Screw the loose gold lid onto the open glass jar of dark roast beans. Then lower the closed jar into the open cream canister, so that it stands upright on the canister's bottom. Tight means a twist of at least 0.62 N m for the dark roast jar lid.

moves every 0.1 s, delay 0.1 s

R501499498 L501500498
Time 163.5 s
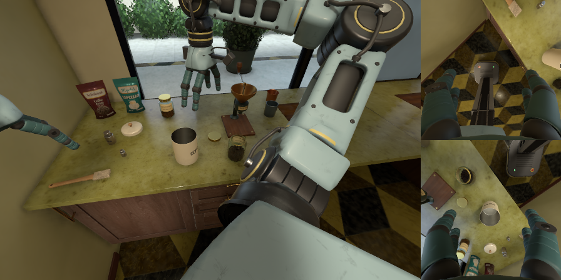C544 R494565360500600500448500414111t519434631i519566631m481566631r481434631e561521324 L418563294500600500551500586112t519566631i519434631m481434631r481566631e421526220

R501499499500499500500
R502500504501496501500
R505502513501490503500 L500499498
R509505523502483504500e505520510
R513508533503476505500e506529515
R516514541504469505500e505536518
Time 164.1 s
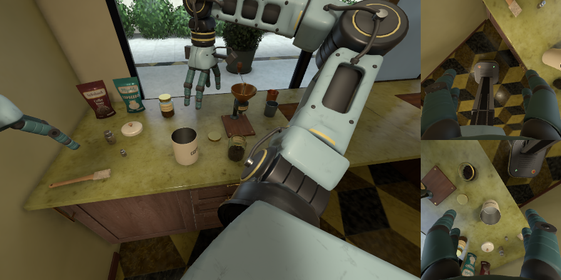C544 R496566366497600501460499408111t519434631i519566631m481566631r481434631e563526327 L418563294500600499551500586112t519566631i519434631m481434631r481566631e421526220

R517521547505462505500e502542520
R515530548505456503500e497547522
R511537547505452501500e489549524
R506543544505449499500e483550524
R500547539505447497500e477548522
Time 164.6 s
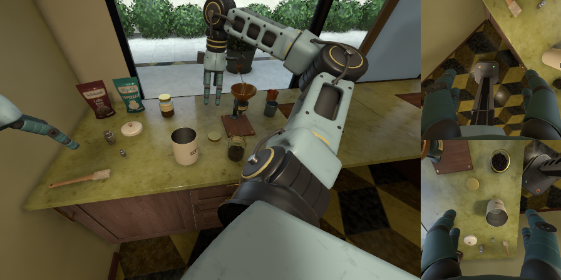C544 R502576385490599502517503402111t519434631i519566631m481566631r481434631e561545335 L418563294500600500551500586112t519566631i519434631m481434631r481566631e421526219

R494547532505447496500e472544520
R489544525504448495500e469539517
R486538518503452494500e468533515
R484531512502458494500e469525512
R485524508502466494500
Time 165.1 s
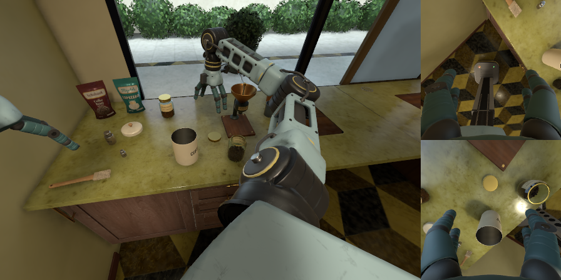C544 R499596398495600499579504439111t519434631i519566631m481566631r481434631e549561342 L418563294500600499551501586112t519566631i519434631m481434631r481566631e420527219

R488516505502475495500
R492508502502485497500
R496503500501492499500
hold
R501499498
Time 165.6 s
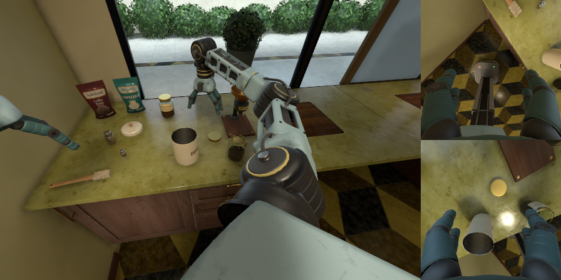C544 R495601400500600500593500464111t519434631i519566631m481566631r481434631e544564344 L418563294500600499551501586112t519566631i519434631m481434631r481566631e421526219

hold
hold
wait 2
R501499497
R501498496
hold
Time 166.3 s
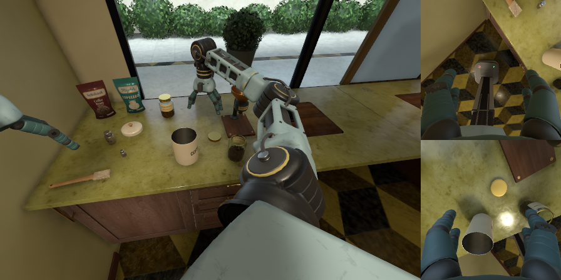C544 R495601400500600500594500465111t519434631i519566631m481566631r481434631e545564344 L418563294500600499551501586112t519566631i519434631m481434631r481566631e421526219

hold
hold
hold
R501502498e498503500 L501503498e501504502
R501509498e498510500 L501509498e501511502
R501518498e499517500 L501519498e500519502
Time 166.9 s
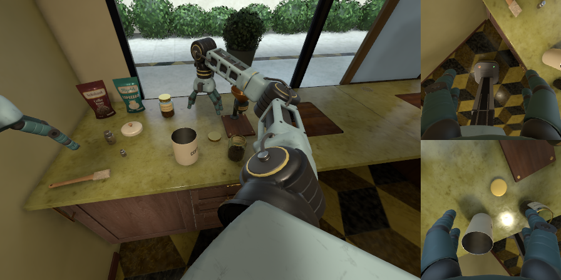C544 R495601400500600500593500465111t519434631i519566631m481566631r481434631e545564344 L418563294500600499551501586112t519566631i519434631m481434631r481566631e420527219

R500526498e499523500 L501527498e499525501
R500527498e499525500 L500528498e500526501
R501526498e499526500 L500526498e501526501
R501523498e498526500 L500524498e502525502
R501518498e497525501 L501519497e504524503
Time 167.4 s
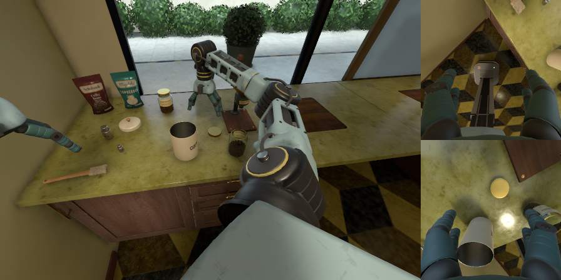C544 R495602400500600500594500465111t519434631i519566631m481566631r481434631e545564344 L418565294500600499551501586112t519566631i519434631m481434631r481566631e420527219

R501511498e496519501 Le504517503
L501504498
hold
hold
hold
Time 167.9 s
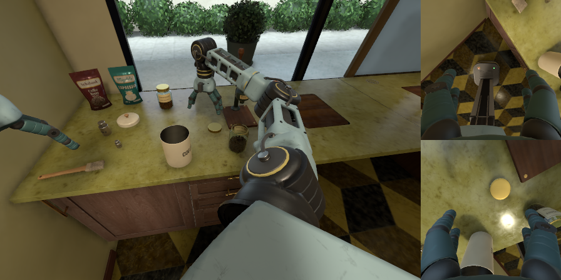C544 R495601400500600500594500465111t519434631i519566631m481566631r481434631e545563344 L418563294500600499551501586112t519566631i519434631m481434631r481566631e421526219

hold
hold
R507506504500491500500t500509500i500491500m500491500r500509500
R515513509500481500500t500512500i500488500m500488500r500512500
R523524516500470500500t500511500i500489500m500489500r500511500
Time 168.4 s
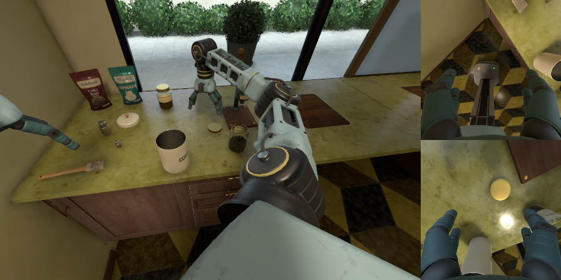C544 R497603401500600500596500473102t519441632i519559632m481559632r481441632e545564344 L418563294500600499551501586112t519566631i519434631m481434631r481566631e421526219

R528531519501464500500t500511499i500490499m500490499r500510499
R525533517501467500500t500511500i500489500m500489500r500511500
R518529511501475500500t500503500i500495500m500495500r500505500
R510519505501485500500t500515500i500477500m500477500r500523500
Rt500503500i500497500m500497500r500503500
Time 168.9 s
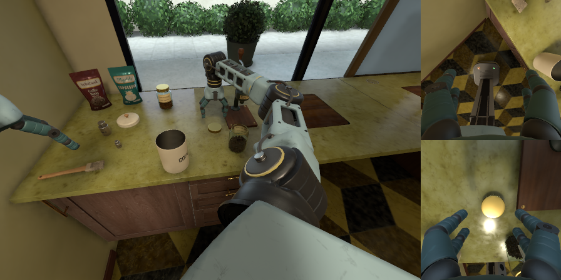C544 R505615407500600500599500513075t519454631i519545632m481545632r481455632e547564343 L418563294500600499551501586112t519566631i519434631m481434631r481566631e421526219

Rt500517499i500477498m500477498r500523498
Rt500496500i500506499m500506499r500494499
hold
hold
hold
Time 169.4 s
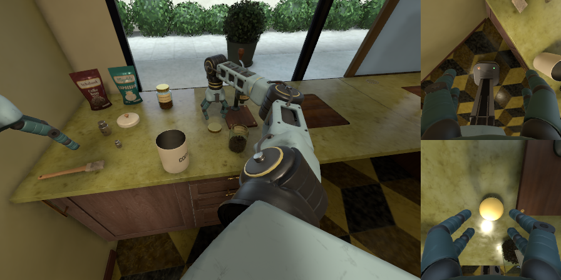C544 R506616408500600500599500515068t519457631i519542631m481542631r481458631e547564343 L418563294500600499551501586112t519566631i519434631m481434631r481566631e421526219

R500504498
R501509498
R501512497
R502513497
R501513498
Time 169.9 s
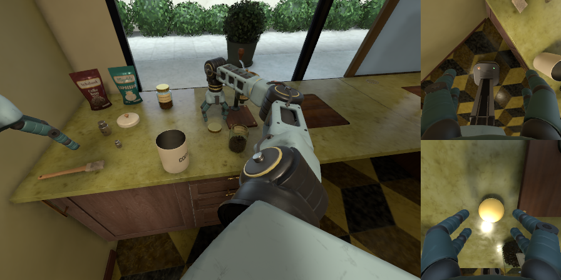C544 R506619408500600500599500515071t519456631i519544631m481544631r481456631e548565343 L418563294500600499551501586112t519566631i519434631m481434631r481566631e421526219

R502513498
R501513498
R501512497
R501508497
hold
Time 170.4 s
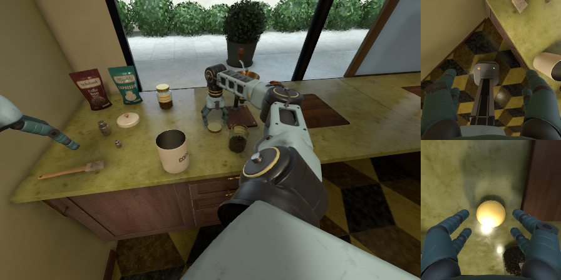C544 R506625407500600500599500515071t519456631i519544631m481544631r481456631e548566343 L418563294500600499551501586112t519566631i519434631m481434631r481566631e421526219

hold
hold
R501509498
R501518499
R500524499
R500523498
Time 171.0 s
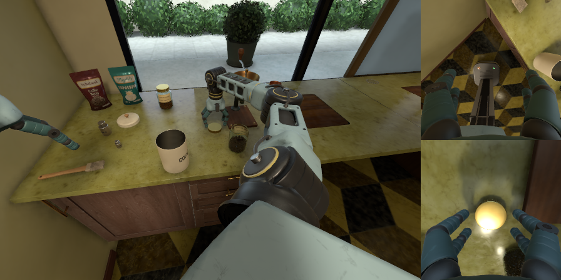C544 R506629407500600500599500515071t519456631i519544631m481544631r481456631e547567343 L418563294500600499551501586112t519566631i519434631m481434631r481566631e421526219

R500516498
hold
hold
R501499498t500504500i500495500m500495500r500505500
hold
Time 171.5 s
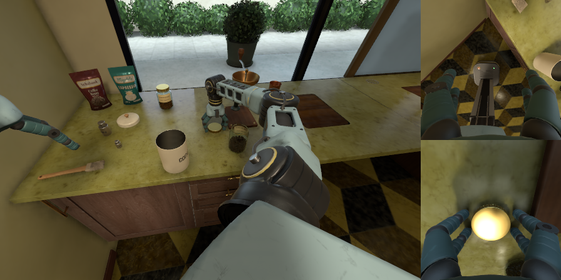C544 R506634407500600500599500515071t519456631i519544631m481544631r481456631e547568343 L418563294500600499551501586112t519566631i519434631m481434631r481566631e421526219

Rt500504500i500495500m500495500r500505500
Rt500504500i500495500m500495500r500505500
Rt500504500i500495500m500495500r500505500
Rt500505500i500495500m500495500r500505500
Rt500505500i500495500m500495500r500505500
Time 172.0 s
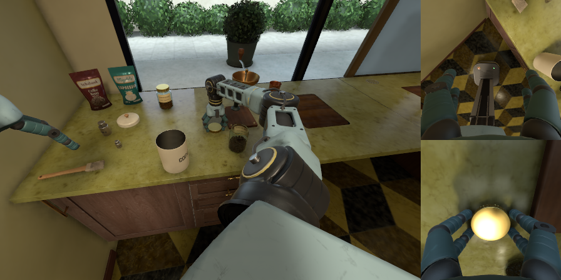C544 R506634407500600500599500515058t519463631i519537631m481537631r481463631e547568343 L418563294500600499551501586112t519566631i519434631m481434631r481566631e421526219

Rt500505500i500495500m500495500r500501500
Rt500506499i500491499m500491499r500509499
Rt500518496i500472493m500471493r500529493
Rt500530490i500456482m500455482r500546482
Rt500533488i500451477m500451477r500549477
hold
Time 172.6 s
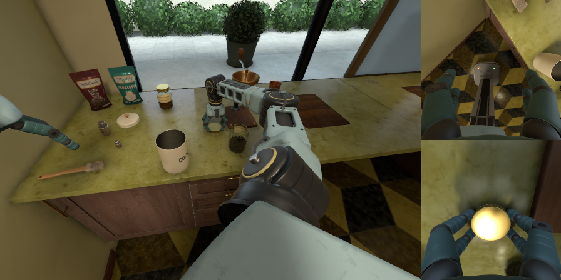C544 R506634407500600500599500515049t519468631i519533631m481534631r481467631e547568343 L418563294500600499551501586112t519566631i519434631m481434631r481566631e421526219

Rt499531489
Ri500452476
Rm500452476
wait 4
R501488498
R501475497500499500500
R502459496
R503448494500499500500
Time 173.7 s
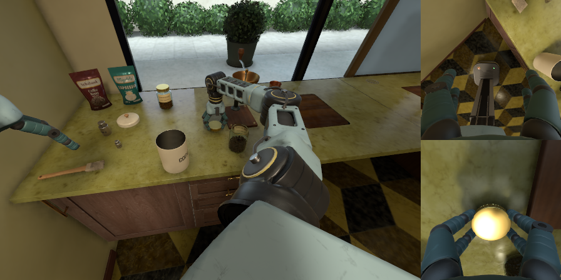C544 R506628407500600500599500516049t519468630i519533631m481534631r481467631e548566342 L418563294500600499551501586112t519566631i519434631m481434631r481566631e421526219

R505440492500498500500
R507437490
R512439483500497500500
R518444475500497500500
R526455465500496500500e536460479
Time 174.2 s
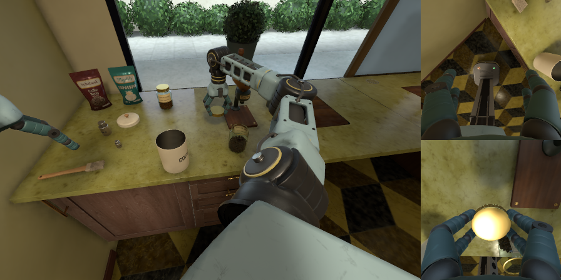C544 R510603402500600501598500519049t519468630i519533631m481533631r481467631e555556340 L418563294500600499551501586112t519566631i519434631m481434631r481566631e421526219

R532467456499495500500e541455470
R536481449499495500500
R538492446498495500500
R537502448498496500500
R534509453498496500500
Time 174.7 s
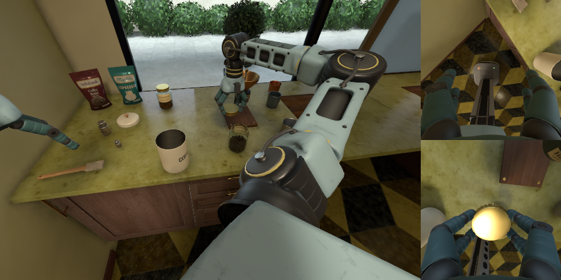C544 R523595384500600502596499526049t519468630i519533631m481533631r481467631e572537324 L418563294500600499551501586112t519566631i519434631m481434631r481566631e421526220

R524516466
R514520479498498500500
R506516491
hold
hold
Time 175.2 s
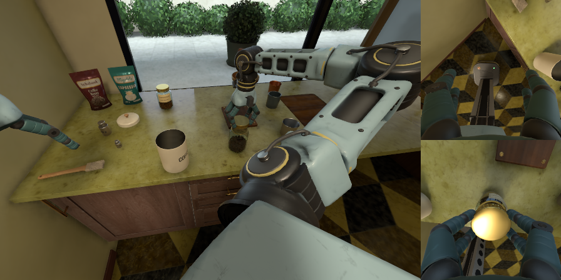C544 R529601375500600500596500529049t519468630i519533631m481533631r481467631e577534316 L418563294500600499551501586112t519566631i519434631m481434631r481566631e421527220

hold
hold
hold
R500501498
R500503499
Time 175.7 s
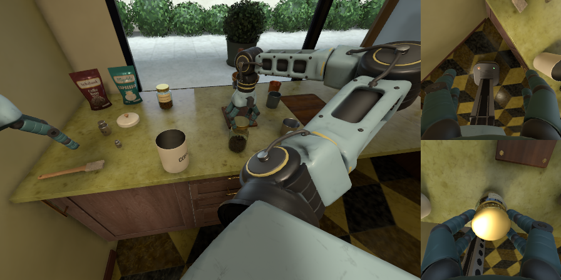C544 R529601375500600500596500529049t519468630i519533631m481533631r481467631e577534316 L418563294500600499551501586112t519566631i519434631m481434631r481566631e421526220

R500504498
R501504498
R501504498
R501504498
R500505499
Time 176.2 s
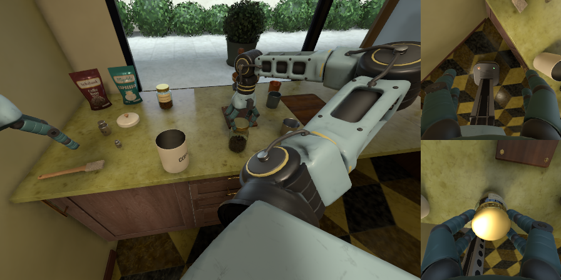C544 R529603375500600500596500529049t519468630i519533631m481533631r481467631e577534317 L418563294500600499551501586112t519566631i519434631m481434631r481566631e421526220

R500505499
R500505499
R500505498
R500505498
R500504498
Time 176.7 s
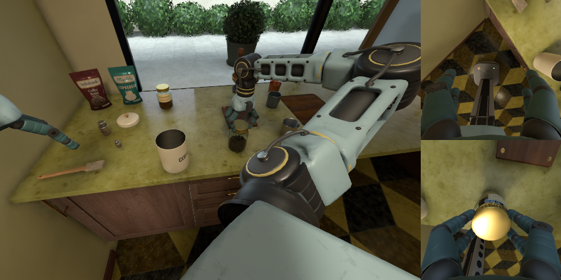C544 R529606375500600500596500529049t519468630i519533631m481533631r481467631e577535317 L418563294500600499551501586112t519566631i519434631m481434631r481566631e421526220

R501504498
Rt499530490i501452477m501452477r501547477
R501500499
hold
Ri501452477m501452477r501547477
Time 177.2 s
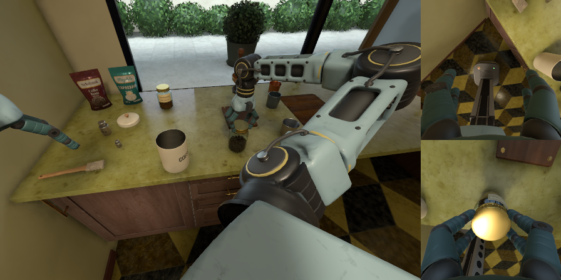C544 R529606375501600500596500529049t519468630i519533631m481533631r481467631e577535317 L418563294500600499551501586112t519566631i519434631m481434631r481566631e421527220

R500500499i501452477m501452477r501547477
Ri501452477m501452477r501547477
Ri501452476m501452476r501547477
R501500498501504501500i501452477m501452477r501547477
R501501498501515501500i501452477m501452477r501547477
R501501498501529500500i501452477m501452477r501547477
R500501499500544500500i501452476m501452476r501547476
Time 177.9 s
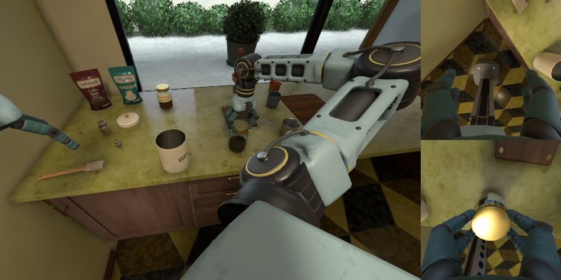C544 R529606375500600500598500520049t519468630i519533631m481533631r481467631e577534317 L418563294500600499551501586112t519566631i519434631m481434631r481566631e421526220

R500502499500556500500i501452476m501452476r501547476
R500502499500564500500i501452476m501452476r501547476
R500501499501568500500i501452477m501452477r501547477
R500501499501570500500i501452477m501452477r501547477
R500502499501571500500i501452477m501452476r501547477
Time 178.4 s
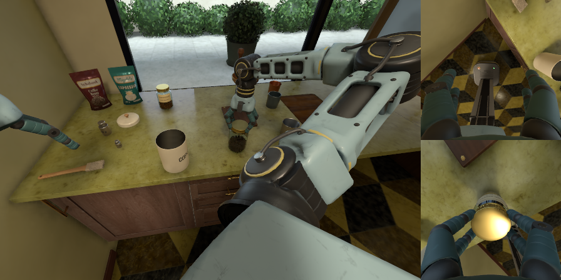C544 R529606375500600500581500441049t519468630i519533631m481533631r481467631e575530317 L418563294500600499551501586112t519566631i519434631m481434631r481566631e421527220

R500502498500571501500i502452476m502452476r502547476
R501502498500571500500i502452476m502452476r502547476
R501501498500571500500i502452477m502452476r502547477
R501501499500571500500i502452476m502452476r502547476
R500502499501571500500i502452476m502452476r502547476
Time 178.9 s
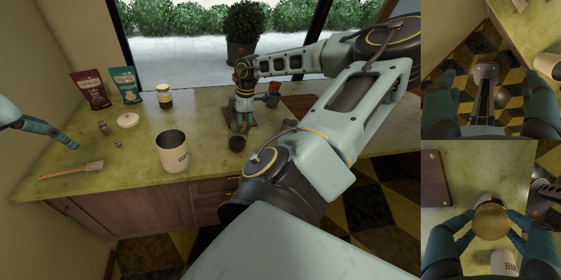C544 R529606375500600500492500400049t519468630i519533631m481533631r481467631e571524317 L418563294500600499551501586112t519566631i519434631m481434631r481566631e421527220

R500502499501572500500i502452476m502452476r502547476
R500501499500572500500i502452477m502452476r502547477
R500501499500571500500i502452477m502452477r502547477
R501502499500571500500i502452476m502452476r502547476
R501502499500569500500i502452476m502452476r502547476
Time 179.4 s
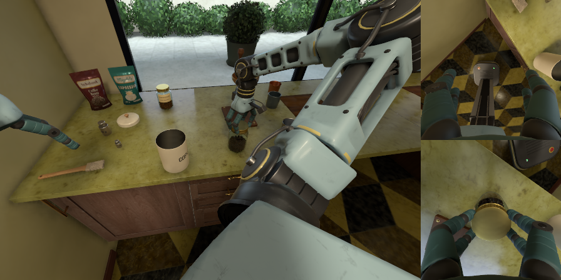C544 R529606375500600500411500455049t519468630i519533631m481533631r481467631e565516316 L418563294500600499551501586112t519566631i519434631m481434631r481566631e421527220

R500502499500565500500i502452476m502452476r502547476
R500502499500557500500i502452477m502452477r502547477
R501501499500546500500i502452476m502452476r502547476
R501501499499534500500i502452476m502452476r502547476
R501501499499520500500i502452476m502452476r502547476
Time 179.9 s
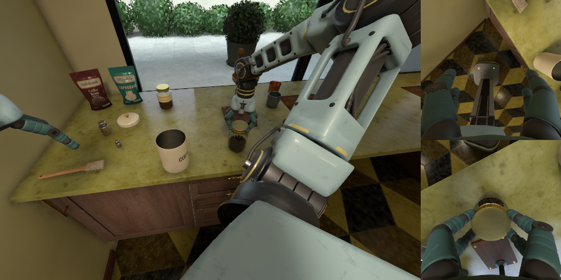C544 R529606375500600501406500535049t519468630i519533631m481533631r481467631e558510316 L418563294500600499551501586112t519566631i519434631m481434631r481566631e421527220

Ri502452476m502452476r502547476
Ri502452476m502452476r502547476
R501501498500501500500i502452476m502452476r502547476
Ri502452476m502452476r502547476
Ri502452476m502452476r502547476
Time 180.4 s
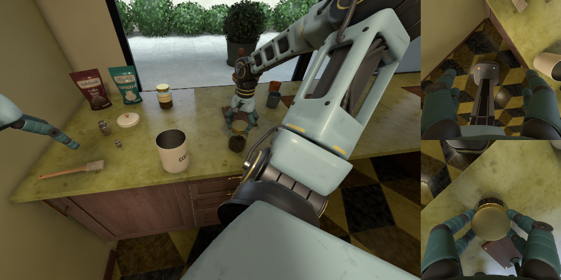C544 R530606375500600500412500547049t519468630i519533631m481533631r481467631e557510316 L418563294500600499551501586112t519566631i519434631m481434631r481566631e421526220

R500501499i502452476m502452476r502547476 Lt500497500i500504500m500504500r500496500
R498493499500497500500i502452476m502452476r502547476 Lt500495500i500505500m500505500r500495500
R494484500500493500500i502452476m502452476r502547476 Lt500495500i500505500m500505500r500495500
R482476502499487500500i502452476m502452476r502547476e505504502
R468474505499482499500i502452476m502452476r502547476e504510510 Lt500493502i500512503m500512503r500488503
R454480508500478499500i502452476m502452476r502547476e496515521 Lt500498500i500502500m500502500r500498500
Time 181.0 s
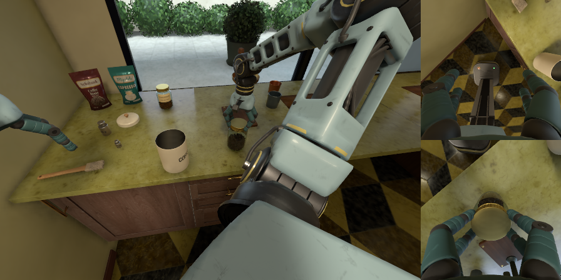C544 R526602375500600500408500539049t519468630i519533631m481533631r481467631e558510316 L418563294500600499551501586105t519560631i519439631m481439631r481561631e421526219

R446488511500477500500i502452476m502452476r502547476 Lt500491502i500513503m500513503r500486503
R441495513500477501500i502452476m502452476r502547476 Lt500502499i500497499m500497499r500503499
R440498513500477501500i502452476m502452476r502547476
R440499512501476501500i502452476m502452476r502547476 Lr500507498
R440499512501476501500t499530491i502452477m502452476r502547477 Li500496498m500496498
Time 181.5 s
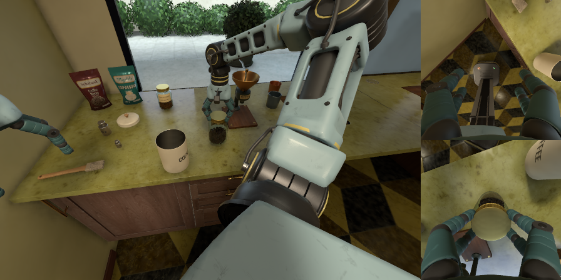C544 R503598381501600499400501506049t519468630i519533631m481533631r481467631e549517328 L418563294500600499551501586098t519558632i519444632m481444632r481556632e421526219

R440499512500476501500i502452477m502452476r502547477 L502505499505504500500i500498499m500498499
R439499512500477501500i502452476m502452476r502547476 L503514503511508500500
R439499510500476501500i502452476m502452476r502547476 L505525508519514501500
R438499507501475502500i502452476m502452476r502547476 L506533511526519503500
R437499502501473502500i502452476m502452475r502547476 L508538513531522505500
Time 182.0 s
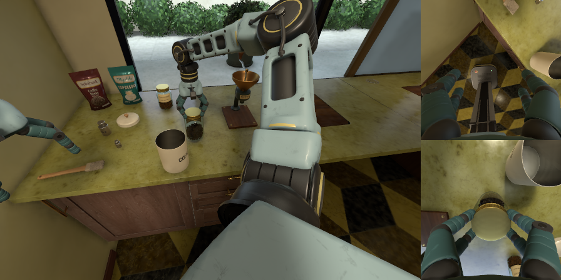C544 R478598387502600499404502472049t519468630i519533631m481533631r481467631e530523337 L419568296499599513560490580102t519559631i519441631m481441631r481559631e413529212

R437499496501471502500i502452477m502452476r502547477 L510541514533523507500
R439499488500469501500i502452476m502452476r502547476 L511543514534523509500
R441500479500468501500i502452476m502452476r502547476 L511544515534523511500
R446500469500467501500i502452476m502452476r502547476e465510497 L511544516535522514500
R451499460500467501500i503452476m502452475r503547476e474506496 L511544516535520516500
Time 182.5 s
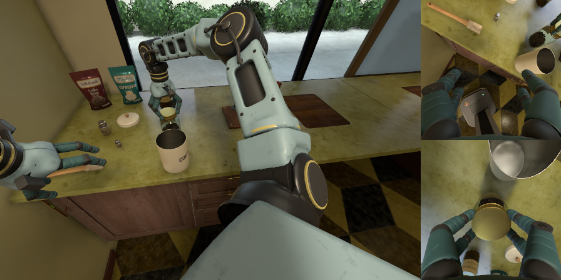C544 R453598384501600499424501435049t519468630i519533631m481533631r481467631e511527338 L423586305499583556583470546102t519559631i519441631m481441631r481559631e402541198

R460499452500468501500i503452477m503452476r503547477e484503497 L512545515535519518500
R467498447500469501500i503452476m503452476r503547476e490500497 L513545515534517519500
R474498450500473501500i503452476m503452476r503547476e493500497 L512541514531515518500
R479499458500478501500i503452476m503452476r503547476 L511536514526511516500e506586493
R483499464500482501500i503452477m503452476r503547477 L510531515523508514500e521604490
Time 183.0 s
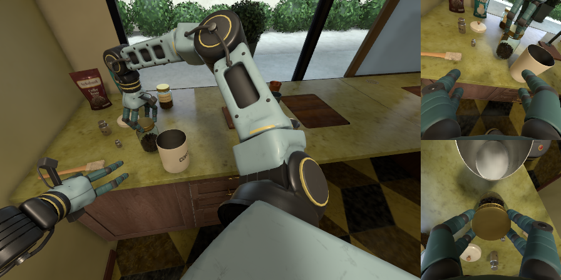C544 R437598366501600500459500409049t519468630i519533631m481533631r481467631e506527336 L427603313501548588597479510102t519559631i519441631m481441631r481559631e399566194

R485502467499484500500i503452477m503452476r503547477 L507531517521506514500e545623489
R487509468499485500500i503452476m503452476r503547476e489504498 L503536524521504514500e569623496
R489516471500487500500i503452476m503452476r503547476e490511502 L499540529519501513500e576598507
R492521479500491500500i503452476m503452476r503547476 L498536529514499509500e562560517
R496520488i503452476m503452476r503547476 L499527524e540530520
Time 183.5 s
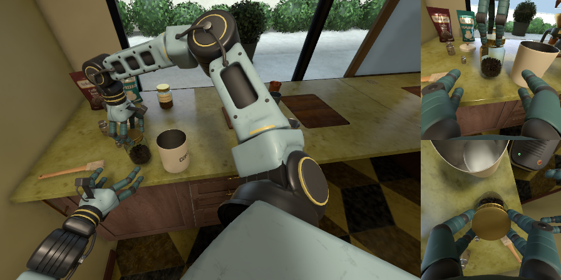C544 R431602353501600500481500402049t519468630i519533631m481533631r481467631e503529336 L430616324504521598600497497102t519559631i519441631m481441631r481559631e421607195

R498513494i503452476m503452476r503547476 L500515515e521512515
Ri503452476m503452476r503547476 L500507506501499501500e510505508
Ri503452476m503452476r503547476
R501501498500500500500i503452476m503452476r503547476 L500500499
Ri503452476m503452476r503547476
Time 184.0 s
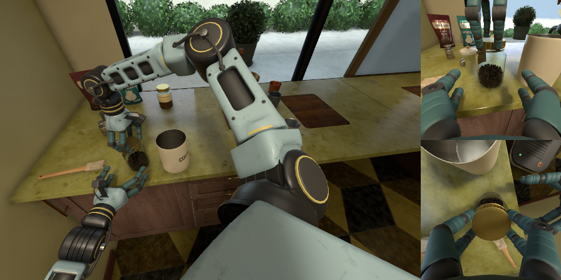C544 R430606351500600500483500401049t519468630i519533631m481533631r481467631e502530337 L430621329502517599600500498102t519559631i519441631m481441631r481559631e426611198

Ri503452476m503452476r503547476 Lt500498500i500502500m500502500r500498500
Ri503452476m503452476r503547476 L500500506t500495501i500508502m500508502r500492502
Ri503452476m503452476r503547476 L499502515t500499500i500501500m500501500r500500499
Ri503452476m503452476r503547476 L499504526t500492501i500512502m500512502r500488502e509493528
Ri503452476m503452476r503547476 L499506535t500501499i500498499m500498499r500502499e513490537
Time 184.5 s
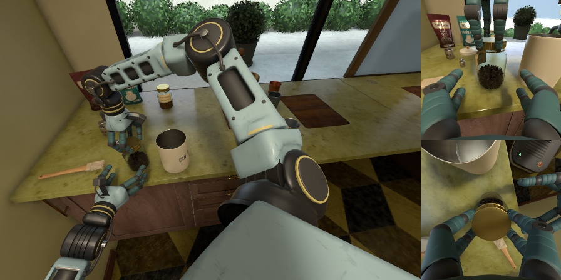C544 R430606351500600500483500401049t519468630i519533631m481533631r481467631e502530337 L429622332502517599600500498095t519556632i519445632m481445632r481555632e427609203

Ri503452476m503452476r503547476 L500506537t500492501i500512501m500512501r500487501e514486541
Ri503452476m503452476r503547476 L500505536t500502499i500496498m500496498r500503498e512481540
Ri503452476m503452476r503547476 L500504530i500497499m500497499r500503499
Ri503452476m503452476r503547476 L500504525
Ri503452476m503452476r503547476 L500502517
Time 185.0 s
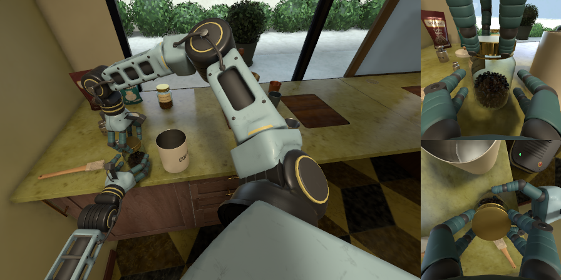C544 R430606351500600500483500401049t519468630i519533631m481533631r481467631e502530337 L429624347502517599600500498090t519554631i519447632m481447632r481552632e431602218

Ri503452476m503452476r503547476
Ri503452476m503452476r503547476
Ri503452476m503452476r503547476 Lt500497500i500501500m500501500r500499500
Ri503452476m503452476r503547476 Lt500495500i500504500m500504500r500496500
Ri503452476m503452476r503547476 Lt500495500
